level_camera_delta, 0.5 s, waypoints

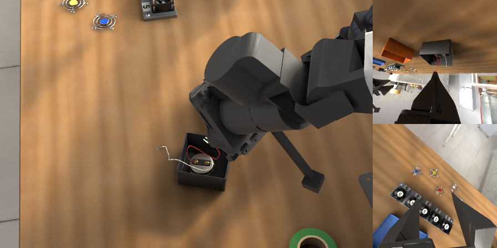R -102 623 911, -62 75 -23, -73 -44 53, 75. L 24 675 481, -55 70 46, -63 1 -77, 2. Camera 752, -2 80 60, 100 2 0

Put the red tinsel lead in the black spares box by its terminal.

R500500500 L476537513499500499498
